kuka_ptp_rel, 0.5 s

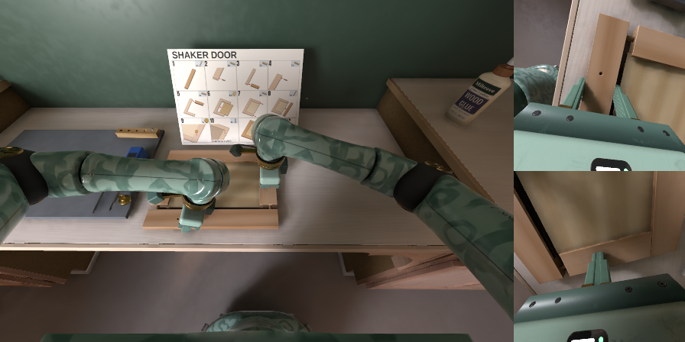R joints 72 15 -75 93 96 -118 21, 497 -31 794, 9 1 -100, 100 0 9, 0. L joints 82 32 -98 116 115 -135 48, 393 186 778, 0 42 -91, 100 0 0, 50. Torso joints 244. Base. Head 0 53. Camera 179 0 1270, 61 0 -80, 0 -100 0

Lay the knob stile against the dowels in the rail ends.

R: PTP_REL {A1 0.01, A2 0.03, A3 -0.03, A4 0.11, A5 0.02, A6 -0.03, A7 0.10}
L: PTP_REL {A1 0.34, A2 -0.07, A3 -0.85, A4 0.98, A5 0.15, A6 -0.01, A7 1.40}
L: GRIP(64.6)
